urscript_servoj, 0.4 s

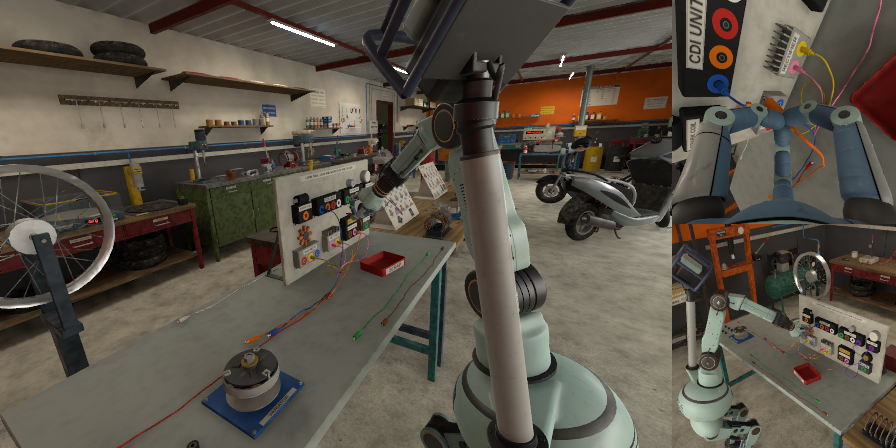R joints 32 3 108 -116 -31 -75, 531 -210 1032, 74 0 -68, -67 6 -74, 1, tips 0 -8 130, 8 3 133, -9 3 133. Torso joints 142. Base. Camera -164 689 1333, 63 -72 -28, -76 -65 -5
servoj([0.5654, 0.0496, 1.8802, -2.0278, -0.5424, -1.3065])
rq_move(253)
set_thumb([0.000, -0.008, 0.130])
set_index([0.008, 0.003, 0.133])
set_middle([-0.009, 0.003, 0.133])
set_torso([0.142])
set_base([0.000, 0.000, 0.0000])

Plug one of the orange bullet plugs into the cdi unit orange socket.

servoj([0.5334, 0.2033, 1.6013, -2.1534, -0.6285, -1.2503])
rq_move(254)
set_thumb([0.000, -0.003, 0.127])
set_index([-0.004, -0.002, 0.124])
set_middle([0.003, -0.002, 0.124])
set_base([0.000, 0.000, 0.0004])
